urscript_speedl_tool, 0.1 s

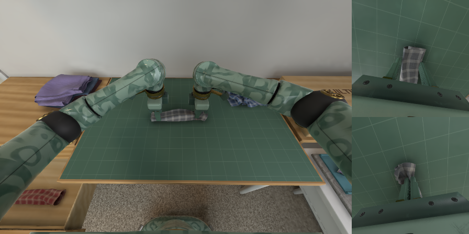R 95 454 373, -1 100 1, -1 1 -100, 4. L -74 438 368, 0 100 6, 1 -6 100, 47. Base. Head 0 52. Camera 1282, 0 78 62, 100 0 0

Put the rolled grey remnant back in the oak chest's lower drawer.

speedl(in_tool([0.000, 0.000, 0.000, 0.00, 0.00, 0.00]), a=5) # right
rq_move(254) # right
speedl(in_tool([0.002, -0.017, 0.046, -0.11, 0.00, 0.00]), a=5) # left
rq_move(146) # left
set_base([0.000, 0.000, 0.00])
set_head([0.00, 0.00])
